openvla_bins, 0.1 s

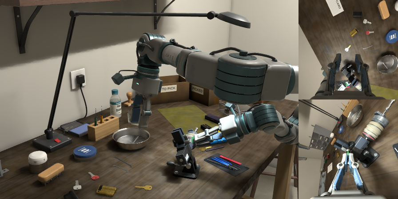R 164 128 1083, -86 34 39, 52 57 64, 2. L -30 61 969, -18 96 22, -50 -28 82, 40. Base. Camera 1471, -1 -94 -33

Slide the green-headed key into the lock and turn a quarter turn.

127 128 128 111 134 136 0 128 128 128 128 128 128 107 128 128 128
